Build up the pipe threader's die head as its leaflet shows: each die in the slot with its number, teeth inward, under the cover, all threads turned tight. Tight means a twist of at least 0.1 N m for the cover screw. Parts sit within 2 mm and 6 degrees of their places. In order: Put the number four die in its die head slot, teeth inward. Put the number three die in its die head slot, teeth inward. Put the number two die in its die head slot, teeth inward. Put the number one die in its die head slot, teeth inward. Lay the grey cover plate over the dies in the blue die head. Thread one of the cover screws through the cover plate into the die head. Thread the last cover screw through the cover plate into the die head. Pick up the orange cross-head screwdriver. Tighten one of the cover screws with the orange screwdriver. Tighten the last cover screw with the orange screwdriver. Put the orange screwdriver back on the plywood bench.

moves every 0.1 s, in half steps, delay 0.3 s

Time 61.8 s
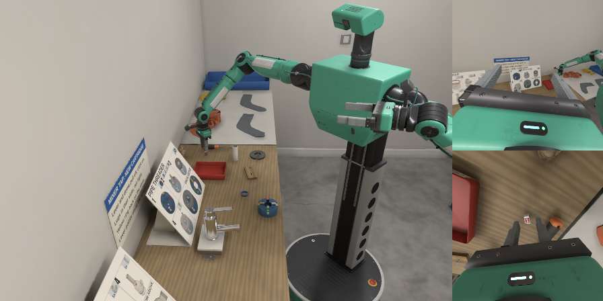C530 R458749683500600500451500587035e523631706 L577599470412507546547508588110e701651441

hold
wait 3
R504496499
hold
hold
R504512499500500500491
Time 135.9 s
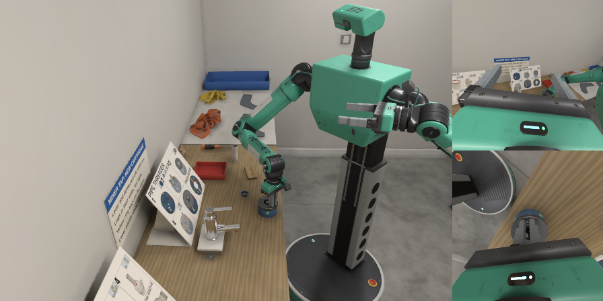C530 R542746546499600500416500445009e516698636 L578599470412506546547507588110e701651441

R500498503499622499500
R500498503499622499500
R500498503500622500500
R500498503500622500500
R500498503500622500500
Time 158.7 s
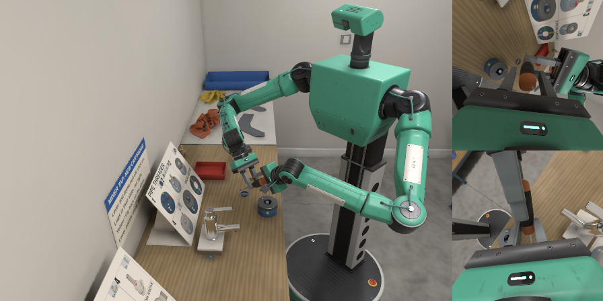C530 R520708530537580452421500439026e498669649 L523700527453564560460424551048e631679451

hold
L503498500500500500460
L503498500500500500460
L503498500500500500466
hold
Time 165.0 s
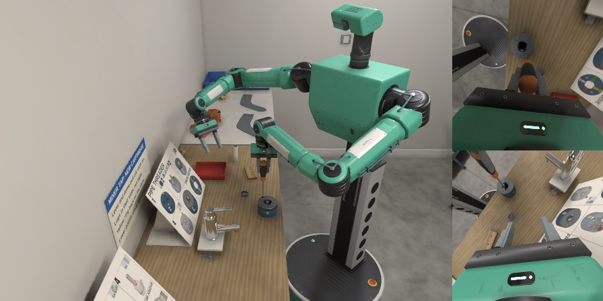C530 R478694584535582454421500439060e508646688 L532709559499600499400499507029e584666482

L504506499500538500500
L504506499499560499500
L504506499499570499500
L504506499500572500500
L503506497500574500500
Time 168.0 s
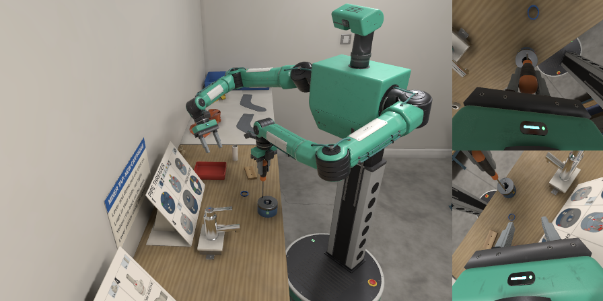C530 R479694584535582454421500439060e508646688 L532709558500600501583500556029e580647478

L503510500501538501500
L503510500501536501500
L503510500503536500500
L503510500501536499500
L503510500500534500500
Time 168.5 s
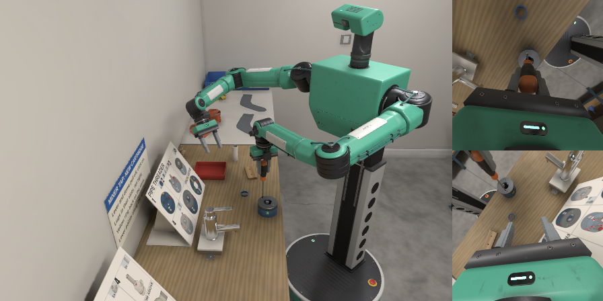C530 R478694584535582454421500439060e508646688 L532709558500600500597500526029e579645478

L506510500500522500500
hold
hold
hold
L501510499501542499500
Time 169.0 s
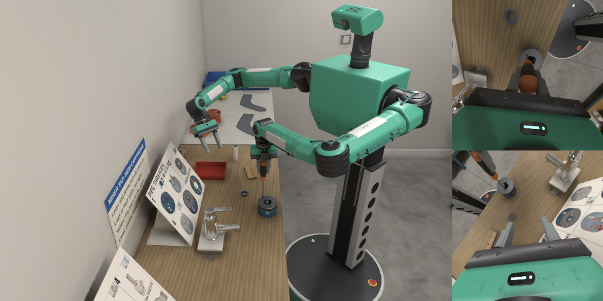C530 R478694584535582454421500439060e508646688 L532709558500600500600500501029e579644478

L501508499501586499500
L503508500501604499500
L503508500500604500500
L504508502500604500500
L504508502501604499500
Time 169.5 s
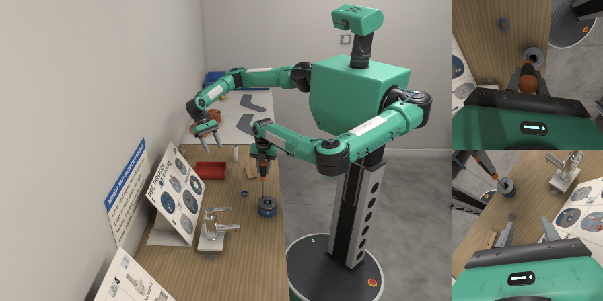C530 R478694584535582454421500439060e508646688 L531709558501600501593500462029e579642478

L504508502501606499500
L506508500500604497500
L506508500499604499500
L506508500499604499500
L506506500500604497500
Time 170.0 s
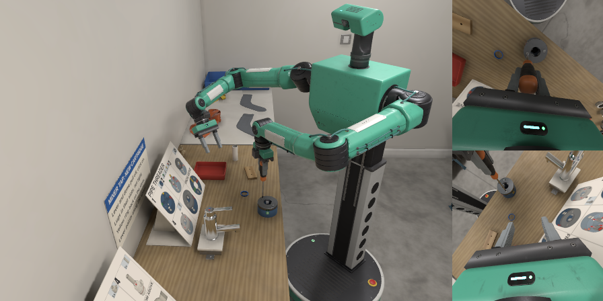C530 R478694584535582454421500439060e508646688 L531709558500600500523500403029e578638479

L504506499500598497500
L506506498499562499500
L506506498499524499500
hold
hold
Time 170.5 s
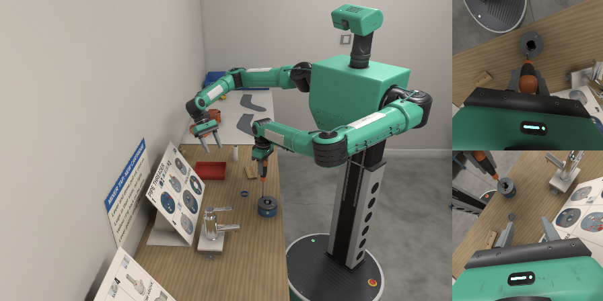C530 R478694584535582454421500439060e508646688 L531709559500600500439500421029e577636480

L504498499499494499500
L504490499499482499500
L504488499499444499500
L506492500499406499500
L504496502500388500500
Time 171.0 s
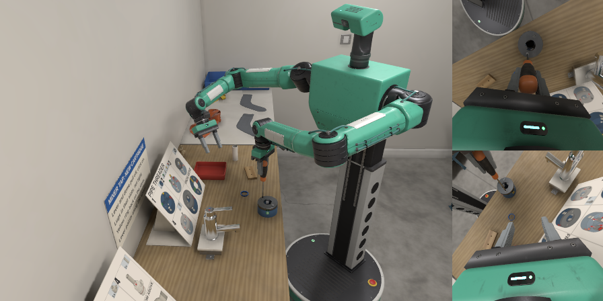C530 R478695584535582454421500439060e508646688 L531709559500600500438500422029e577635480

L503496500501384501500
L503498497500382500500e504520496
L504500499500384500500
L504500499499384501500
L504496499499384501500
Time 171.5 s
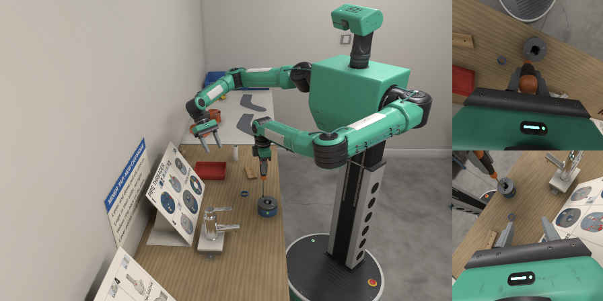C530 R478694584535582454421500439060e508646688 L531708559501600500522500402029e577637480

L504498499500382500500
L506498500500382500500
L506498500500384500500
L503498500500382503500
L503500500499382501500
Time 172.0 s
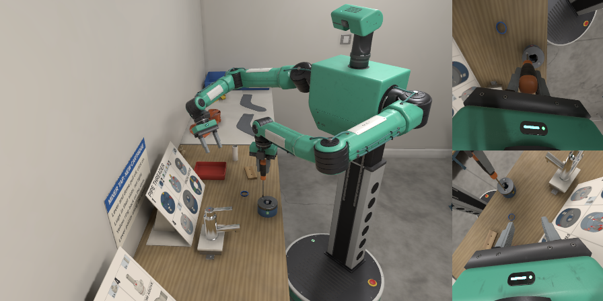C530 R478694584535582454421500439060e508646688 L532708558501600501596499473029e578641479

L504500502500384500500
L504498502500382500500
L503496500500382500500
L503498500500382500500e505530503
L503500500499382501500
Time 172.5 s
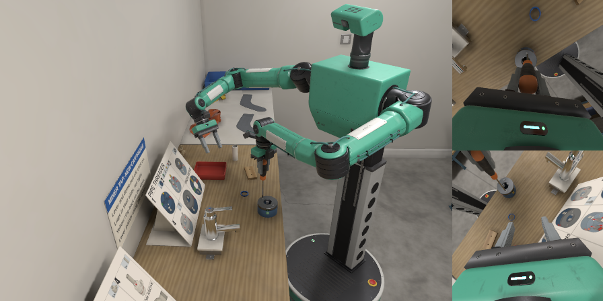C530 R478694584535582454421500439060e508646688 L532708559500600501570499571029e579645478

L504498502499384501500
L504498502500382500500
L503498500500382500500
L501498499500390500500
L503498500500430500500
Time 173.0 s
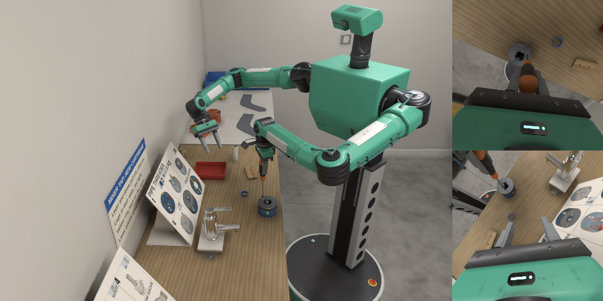C530 R478694584535582454421500439060e508646688 L532708559499600500470500595029e580652479

L503498500
hold
hold
L503500500
L504502499
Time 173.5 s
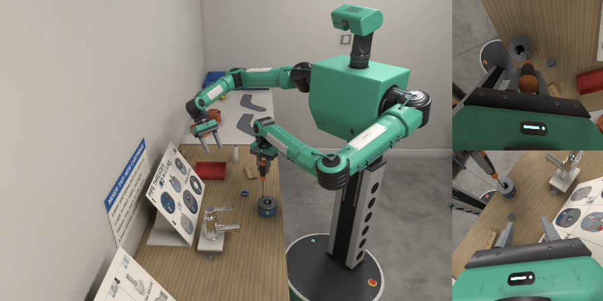C530 R478694584535582454421500439060e508646688 L532708559500600500419500559029e581657480

L504506499
L504510499500506500500
L504508499500546500500
L504506499500592500500
L504508499500614500500
L503508497500618500500
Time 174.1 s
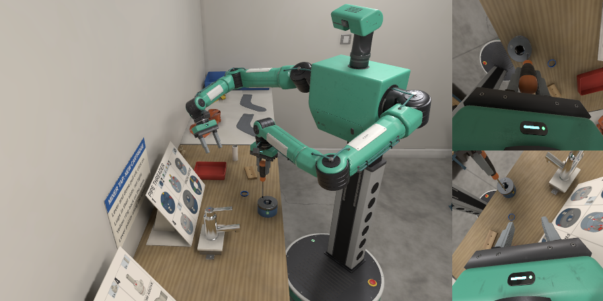C530 R478694584535582454421500439060e508646688 L532710559499600500420500561029e582657480

L503508497500618500500
L503508497500614500500
L504508499500588500500
L504508499500558500500
L503498500500498500500
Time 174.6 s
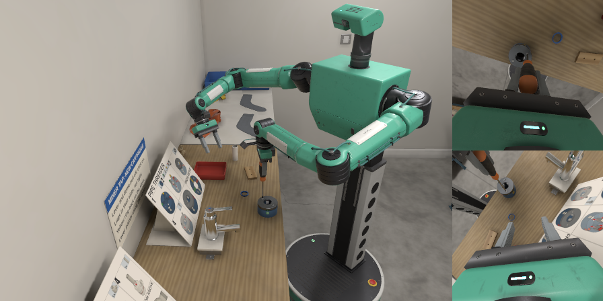C530 R478694584535582454421500439060e508646688 L532710559499600500504500600029e580650479

hold
hold
hold
hold
L504504499500504500500
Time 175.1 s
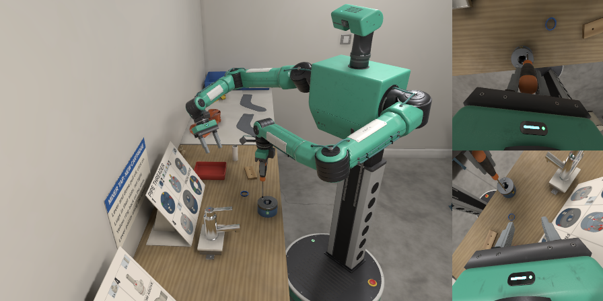C530 R478695584535582454421500439060e508646688 L532710559500600500536500593029e580648478

L504510499500510500500
L504510499500520500500
L503510497500530500500
L501510499501536499500
L501510499501536499500
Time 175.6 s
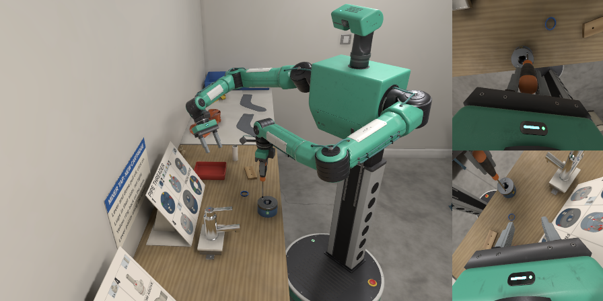C530 R478694584535582454421500439060e508646688 L532710559499600500539500592029e580648478

L503510500500538500500
L504510499500536500500
R503498500 L504510499500528500500
L504510499500520500500
L503510500500516500500
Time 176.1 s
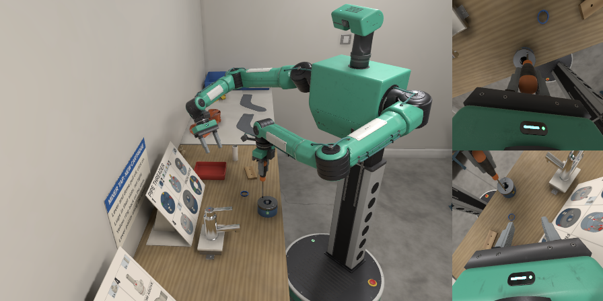C530 R478695584535582454421500439060e508646688 L532710559500600501564500577029e579646478

L503510500500514500500
L504510499500514500500
L504510499500514500500
L504510499501514499500
L503510500501514499500
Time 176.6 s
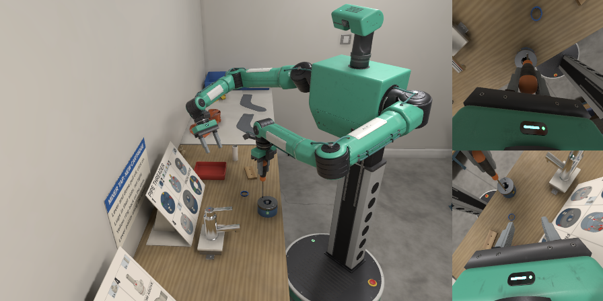C530 R478695584535582454421500439060e508646688 L532710559500600500576500564029e579645478

L503498500500500500500
hold
hold
hold
hold
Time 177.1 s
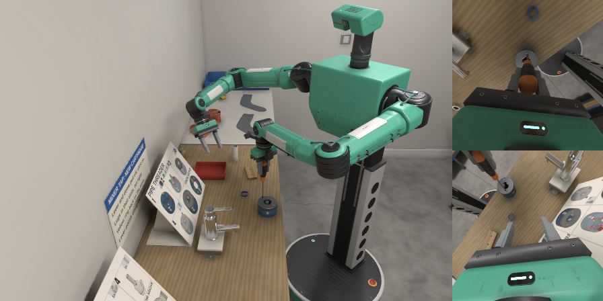C530 R478695584535582454421500439060e508646688 L532710559500600501581500559029e579645478

L506482498500478500500
L507468493500452500500
L512468489500424500500
L516480485500402500500
L519488483499392501500
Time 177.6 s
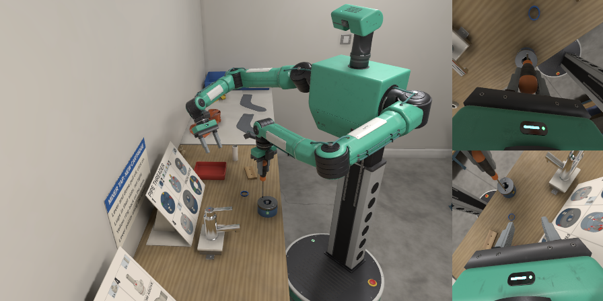C530 R478695584535582454421500439060e508646688 L532708558500600501577500564029e579644478

L518492484499388501500
L517496483500386500500
L517498483500386500500
L517498483500388500500
L519498483500388500500
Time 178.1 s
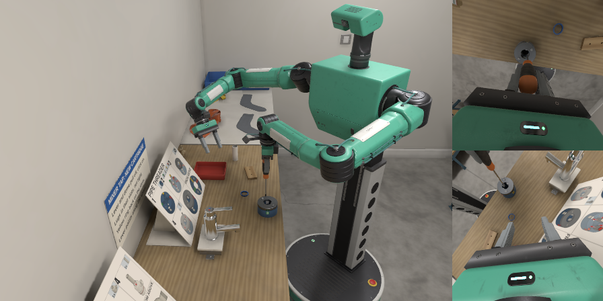C530 R478694584535582454421500439060e508646688 L535703555499600500501500600029e582646474

L519498483500390500500
L518500481500398500500
L519506483500418500500
L518508484499442501500
L512508489500470500500
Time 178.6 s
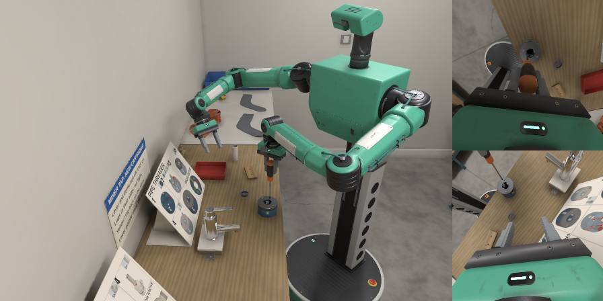C530 R478695584535582454421500439060e508646688 L539703550500600499414500552029e587652470

L507506496
hold
L503502500
hold
hold
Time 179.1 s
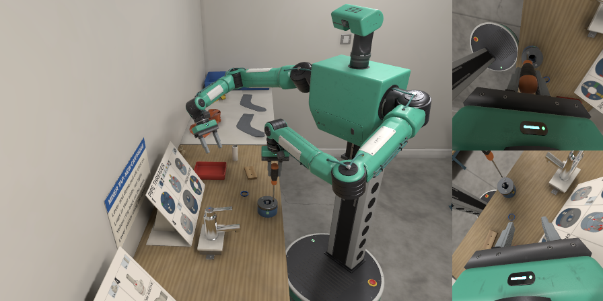C530 R478695584535582454421500439060e508646689 L542706547500600499400500509029e590656467

hold
L501498499499500501500
L500502497
L500504497
L501506499
L503506500
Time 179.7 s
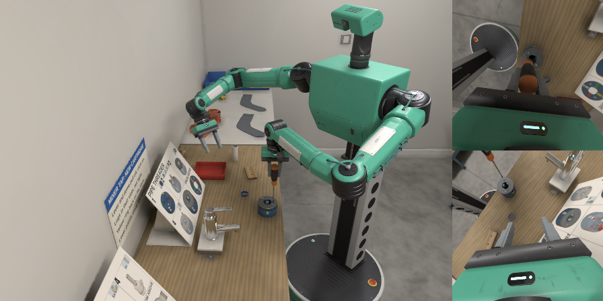C530 R478695584535582454421500439060e508646688 L542706547500600499400500509029e590656468

L503506500
L503506500
L504506499
L504504499
L503498500
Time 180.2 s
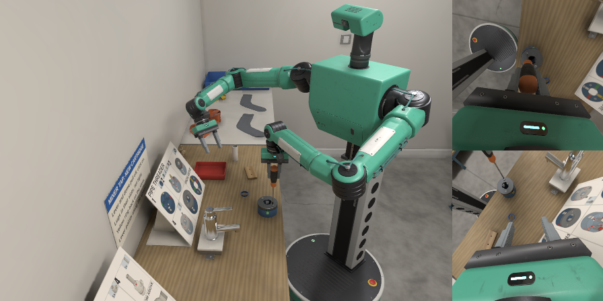C530 R478695584535582454421500439060e508646688 L541708546500600499400500509029e591657468

hold
hold
L504498499
hold
hold
